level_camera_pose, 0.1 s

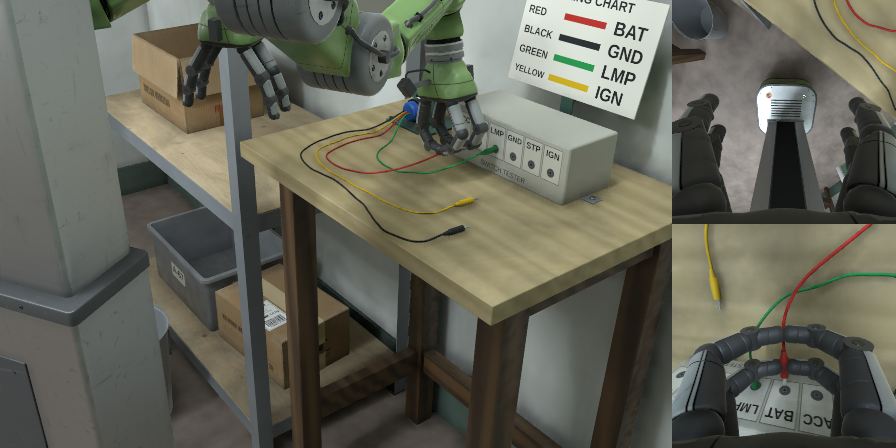R 181 487 1118, 11 98 -16, -56 20 80, 0, tips 18 -6 130, 18 6 130, -18 9 129, -18 -9 129. L -158 388 1103, 0 100 0, 92 0 -39, 126, tips 18 74 147, 18 -74 147, -18 -74 147, -18 74 147. Base. Camera 1376, -1 48 88, 100 1 0
R545622530511598484444520580000t500500500i500500500m500500500r500500500 L461597526500600500592500461126t500500500i500500500m500500500r500500500 B500500500

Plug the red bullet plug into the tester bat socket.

R546622530511598484444520581000t500518486i500472477m500475481r500525480
